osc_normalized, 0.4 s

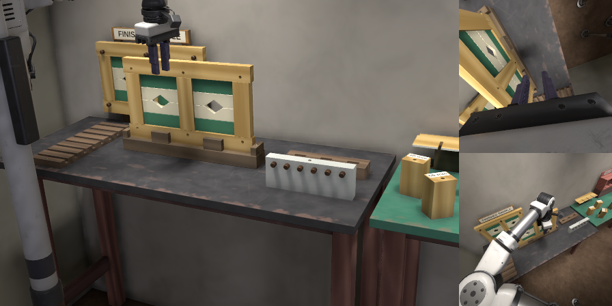R 691 -67 294, 6 4 -100, -98 20 -5, 26. Base. Camera -528 -890 630, 82 43 -37, 45 -89 -4

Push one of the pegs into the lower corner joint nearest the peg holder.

[-0.131, -0.406, -0.215, 0.101, -0.108, -0.425, 0.53, 0.000, 0.000, 0.000]
